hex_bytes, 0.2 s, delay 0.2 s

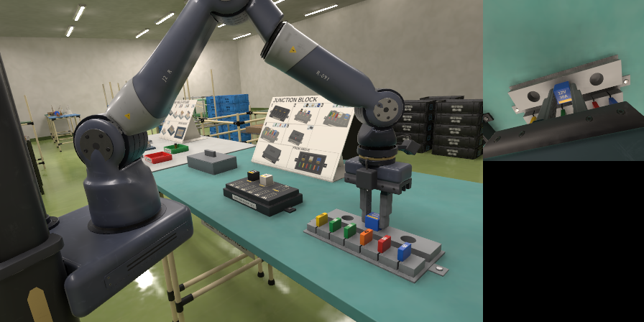R 247 284 527, 1 100 0, 59 0 -81, 26. Base. Camera 1173, -2 25 97, 100 9 0

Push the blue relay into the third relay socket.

80476667E800800800FF9800800800
